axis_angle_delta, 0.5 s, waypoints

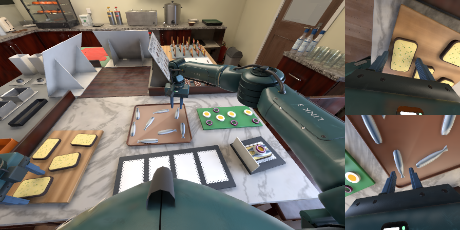R 596 -60 46, -1 -1 -100, 21 98 -1, 35. L 254 438 32, 2 -1 -100, 100 8 2, 74. Base. Camera 110 -5 468, 71 -5 -71, -7 -100 0

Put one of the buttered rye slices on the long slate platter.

right position: 0.0 0.0 0.0; rotation: 0.04 -0.58 0.81 0.1
left position: 0.0 0.0 -0.3; rotation: 0.70 -0.63 0.33 0.1; gripper: 4.7
base: 0.0 0.0 0.0
